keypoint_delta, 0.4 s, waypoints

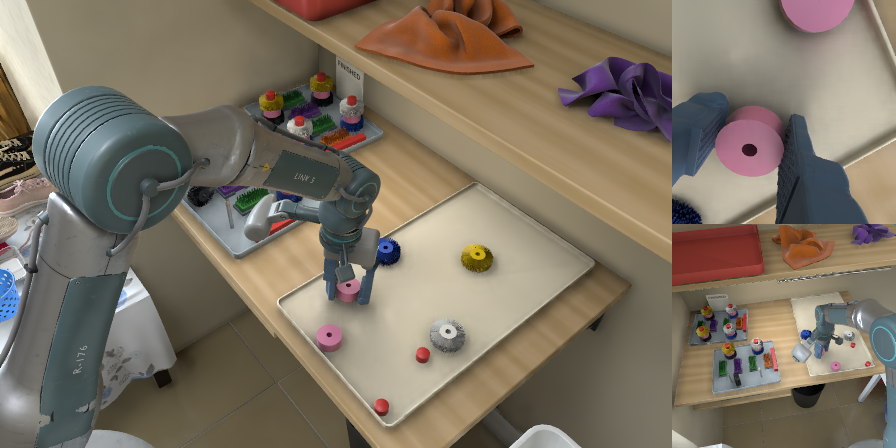R -8 787 629, -7 100 1, -98 -7 20, 39. Base. Camera 816, -1 70 71, 100 1 0

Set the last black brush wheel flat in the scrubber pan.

R500510502491499502509501498 B500500500
